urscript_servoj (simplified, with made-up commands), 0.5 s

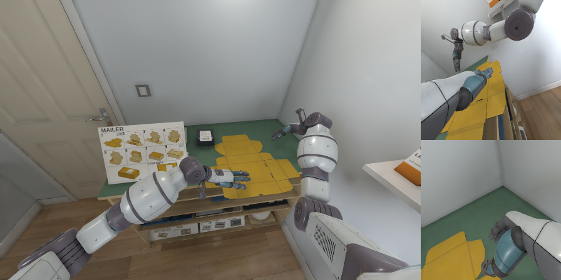R joints 47 23 26 75 33 -89 33, 785 -552 983, 20 68 -70, 73 -58 -36, 56, tips 21 20 153, 30 96 155, 6 97 155. L joints 53 25 -63 110 57 -57 -13, 525 -163 901, 4 -17 -98, -19 97 -18, 35, tips 73 -128 92, 37 -177 119, 7 -189 125. Torso joints 539. Base. Camera 151 -15 1529, 77 -14 -62, -18 -98 0
right: servoj([0.8273, 0.4099, 0.4594, 1.3092, 0.5705, -1.5472, 0.5704])
right: rq_move(135)
right: set_thumb([0.021, 0.020, 0.153])
right: set_index([0.030, 0.096, 0.155])
right: set_middle([0.006, 0.097, 0.155])
left: servoj([0.9322, 0.4377, -1.0992, 1.9119, 0.9908, -0.9959, -0.2214])
left: rq_move(181)
left: set_thumb([0.073, -0.128, 0.092])
left: set_index([0.037, -0.177, 0.119])
left: set_middle([0.007, -0.189, 0.125])
set_torso([0.539])
set_base([0.000, 0.000, 0.0000])

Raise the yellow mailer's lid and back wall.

right: servoj([0.9174, 0.3786, 0.6300, 1.0067, 0.6949, -1.5624, 0.7310])
right: set_index([0.030, 0.097, 0.155])
right: set_middle([0.006, 0.096, 0.155])
left: servoj([0.8703, 0.4052, -1.1644, 1.8674, 0.9574, -0.9320, -0.3002])
left: set_thumb([0.072, -0.128, 0.092])
